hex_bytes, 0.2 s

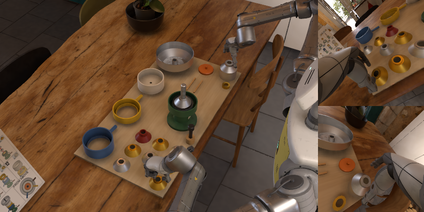R 337 1268 1534, 0 100 0, -18 0 98, 104, tips 9 -11 133, 25 111 135, 7 113 135, -11 44 72. L -20 1333 886, 0 100 0, 87 -1 -50, 24, tips 15 -23 122, 17 -78 123, 7 -47 80, -11 -43 71. Base. Camera 1396, -1 72 69, 100 1 0

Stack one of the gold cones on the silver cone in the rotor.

8008008008008008000008008008008008008008008008008008008007FE7FB83580580A7F3C5D800800800800800800800800800800800800800800800
